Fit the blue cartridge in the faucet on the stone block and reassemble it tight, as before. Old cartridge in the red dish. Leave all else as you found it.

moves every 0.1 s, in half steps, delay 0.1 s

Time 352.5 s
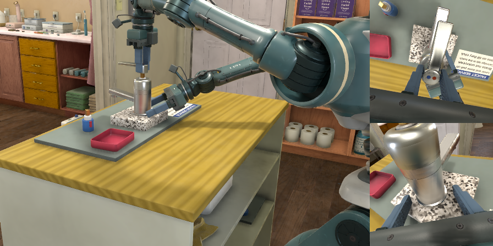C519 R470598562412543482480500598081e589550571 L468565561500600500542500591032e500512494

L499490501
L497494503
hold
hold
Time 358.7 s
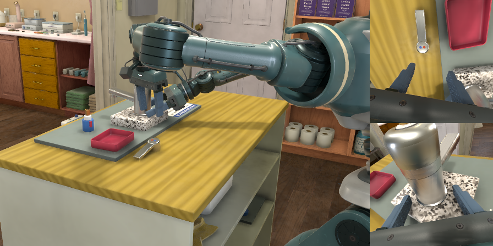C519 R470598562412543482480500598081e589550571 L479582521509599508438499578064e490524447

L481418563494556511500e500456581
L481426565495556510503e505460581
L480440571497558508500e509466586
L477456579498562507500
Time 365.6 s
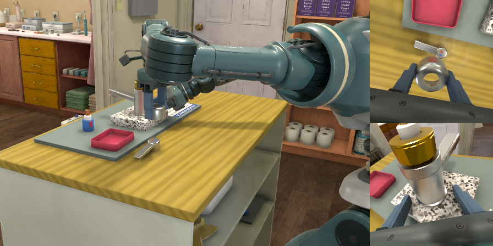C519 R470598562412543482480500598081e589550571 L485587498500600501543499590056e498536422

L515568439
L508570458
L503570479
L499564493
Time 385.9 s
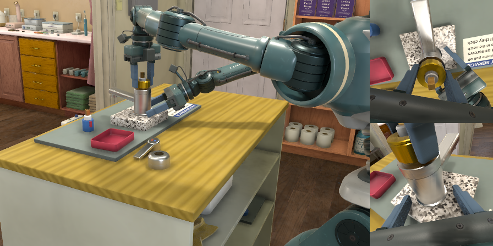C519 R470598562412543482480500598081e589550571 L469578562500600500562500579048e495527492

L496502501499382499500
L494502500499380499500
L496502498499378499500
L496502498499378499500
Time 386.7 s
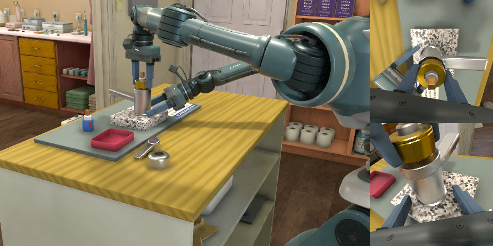C519 R470598562412543482480500598081e589550571 L468578562499600500410499544048e496524492

L496502498500380497500
L496502498500378497500
L497502500500378497500
L499502499500378497500
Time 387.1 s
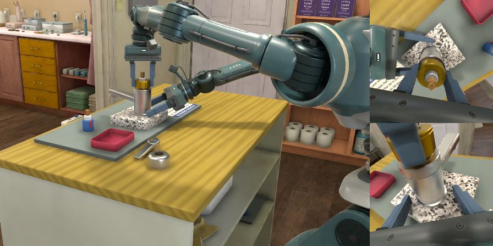C519 R470598562412543482480500598081e589550571 L468578562499600499410499457048e497522493

L499502499501378499500
L499502499501380499500
L497502500501380499500
L497502500501380499500e504486499
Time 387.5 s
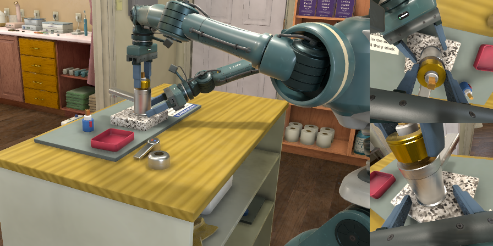C519 R470598562412543482480500598081e589550571 L468578562500600499477499403048e497521493

L499502501501378499500
L499502501501378499500
L499502501503380500500
L499502501503380500500
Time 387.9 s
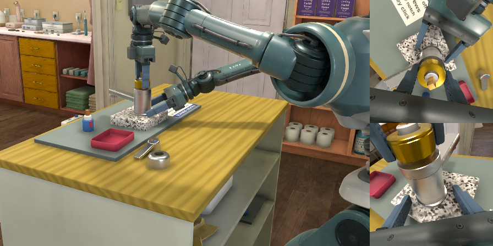C519 R470598562412543482480500598081e589550571 L468578562500600499562499421048e498519494

L499502501503380500500
L499500501501384501500
L497498503501406501500
L497496503501434501500
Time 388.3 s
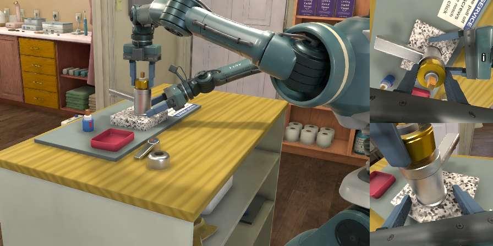C519 R470598562412543482480500598081e589550571 L468578561501600499600499491048e498517494

L497496503501466501500
hold
L497496503501498501500
hold
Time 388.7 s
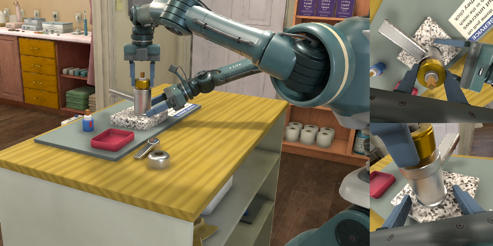C519 R470598562412543482480500598081e589550571 L468578561501600500600499506048e499517494

L499502501500500500500
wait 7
L499502501500504500510
L497498503501522501509
L497496503501546501500
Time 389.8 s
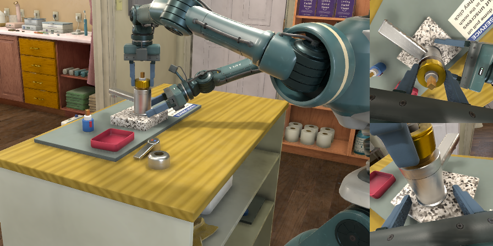C519 R470598562412543482480500598081e589550571 L468577562500600500600500499058e498517494

L496500501500580500500
L497504500500606500500
L497504500500616500500
L497504500500620500500
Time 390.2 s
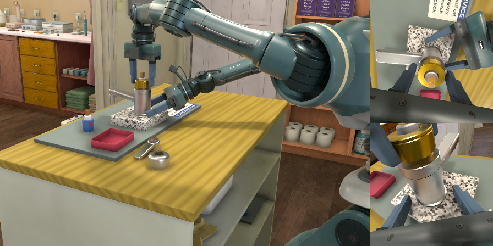C519 R470598562412543482480500598081e589550571 L468577562500600500575500434057e498519493

L496504501500622500500
L497504500500620500500
L499504501500620500500
L499504501500620500500
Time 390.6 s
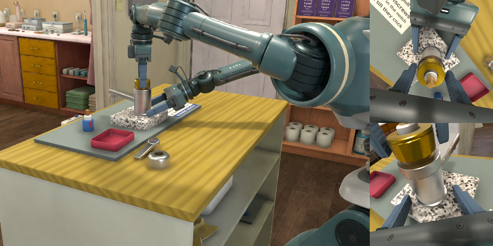C519 R470598562412543482480500598081e589550571 L468577562500600500495500400057e497521493

L497504503500620500500e500504500
L496504501500620500500
L499502501500620500500
L497504500500620500500
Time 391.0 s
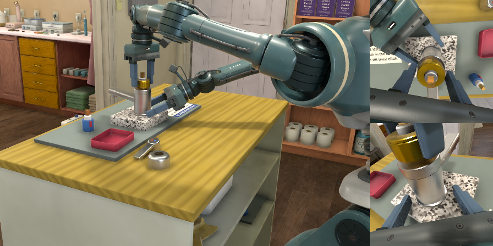C519 R470598562412543482480500598081e589550571 L468577562500600500419500441057e496522493

L497504500501620501500
L497504500500620500500
L497504503500620500500
L497504503500620500500
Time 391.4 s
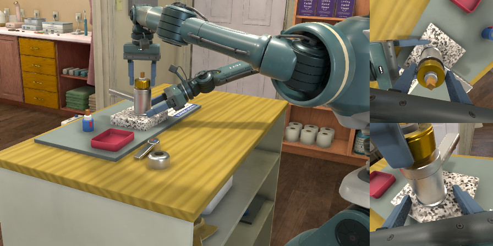C519 R470598562412543482480500598081e589550571 L468577562500600500404500527057e496524492

L497502500500620500500e499500501
L499504501500620500500
L500502503500620500500
L497504500499620499500
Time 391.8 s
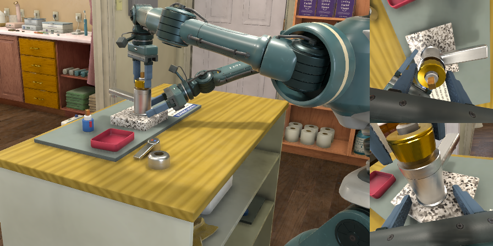C519 R470598562412543482480500598081e589550571 L468577562500600500460500592057e495525492

L496504501499620499500
L497504503500620500500
L499502501501622499500
L497504500500616500500
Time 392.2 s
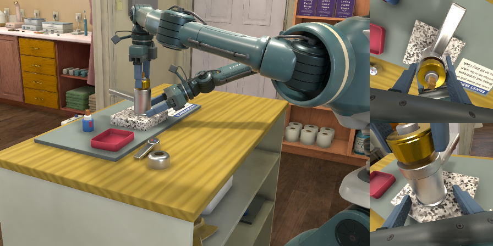C519 R470598562412543482480500598081e589550571 L468577562500600500547500588057e495526492

L496504501500592500500
L499504501500560500485
L499504501500512500500e500496500
L497502503500466500500
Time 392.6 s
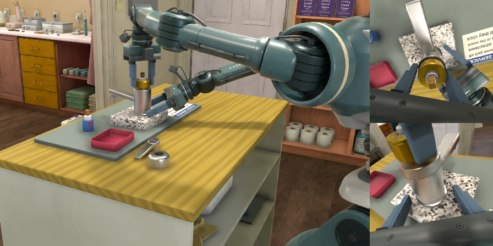C519 R470598562412543482480500598081e589550571 L469578562500600500580500560049e495527492

L496502501500422500500
L496502501499392499500
L496502501499380499500
L494502500500378500500e501488499
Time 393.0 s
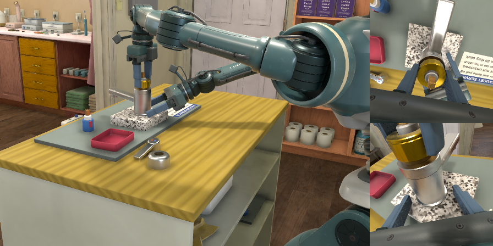C519 R470598562412543482480500598081e589550571 L469578562500600500523500597048e495526492

L494502500499378499500
L494502500499378499500
L494502500499378499500
L496502498499378499500
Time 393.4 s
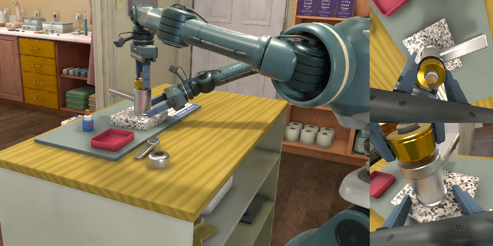C519 R470598562412543482480500598081e589550571 L468578562500600500438500578048e496524492

L496502498499380499500
L496502498499380499500
L496502498500378500500
L496502498500378500500e501486499
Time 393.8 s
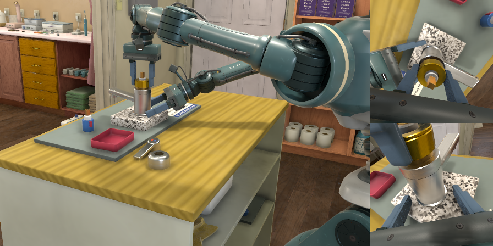C519 R470598562412543482480500598081e589550571 L468577562500600500400500501048e496524492

L497502500499380499500
L497502500499380499500
L497502500499378499500
L499502499499380499500
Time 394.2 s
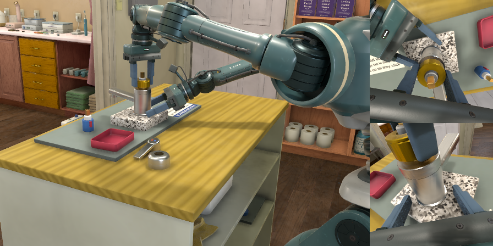C519 R470598562412543482480500598081e589550571 L468578562500600500437500422048e496522493

L499502499499380499500
L497502500499380499500
L499502501499380499500
L499502501500380500500e504486502
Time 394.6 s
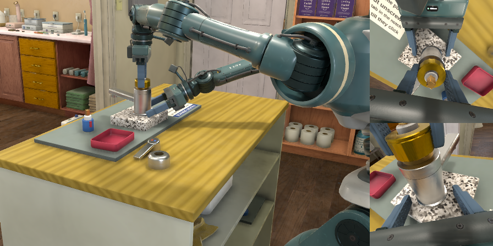C519 R470598562412543482480500598081e589550571 L468577562500600500522500402048e497521493

L499502501500380500500
L499500501499380499500
L499502501499380499500
L497502503500384500500
